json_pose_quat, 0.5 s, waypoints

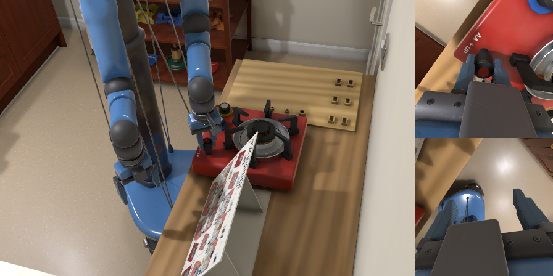R 403 -487 146, 4 -3 -100, -34 -94 2, 94. L 434 -209 115, 0 0 -100, 63 78 0, 31. Base. Camera 1166 -1031 1259, -46 52 -71, 80 60 -8
{"right": {"position": [0.403, -0.487, 0.146], "rotation": [0.014, 0.985, -0.172, 0.022], "gripper": 0.094}, "left": {"position": [0.434, -0.209, 0.115], "rotation": [0.002, -0.333, -0.943, -0.001], "gripper": 0.031}, "base": [0.000, 0.000, 0.000]}

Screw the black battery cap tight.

{"right": {"position": [0.402, -0.487, 0.146]}, "left": {"position": [0.434, -0.210, 0.119], "rotation": [0.000, -0.199, -0.980, 0.000], "gripper": 0.046}}
